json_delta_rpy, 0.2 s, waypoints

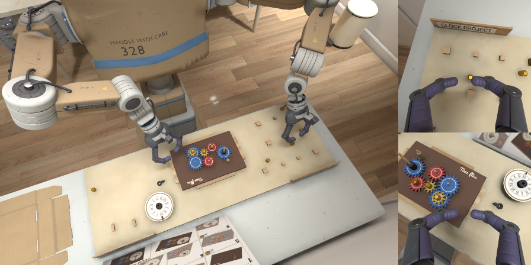R 399 -44 895, 44 24 -86, 47 -88 -1, 21, tips 0 -19 130, 0 18 130. L 482 415 871, 49 9 -87, 19 -98 0, 22, tips 0 20 130, 0 -19 131. Base. Camera 700 -41 1651, -42 13 -90, 34 94 -2

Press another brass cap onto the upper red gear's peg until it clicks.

{"right": {"position": {"x": 1.7, "y": -55.0, "z": 0.1}, "rotation": {"roll": -0.3, "pitch": 0.2, "yaw": -2.3}, "grip": 0.18, "thumb": {"thumb_x": 0.0, "thumb_y": -1.0, "thumb_z": -1.0}, "index": {"index_x": 0.0, "index_y": 0.2, "index_z": -0.1}}, "left": {"position": {"x": 0.2, "y": -0.2, "z": -0.1}, "rotation": {"roll": 0.0, "pitch": 0.1, "yaw": -0.1}, "thumb": {"thumb_x": 0.0, "thumb_y": -0.3, "thumb_z": 0.1}, "index": {"index_x": 0.0, "index_y": 0.6, "index_z": -0.1}}, "base": {"forward": 0.1, "left": 0.2, "turn_left": 0.0}}
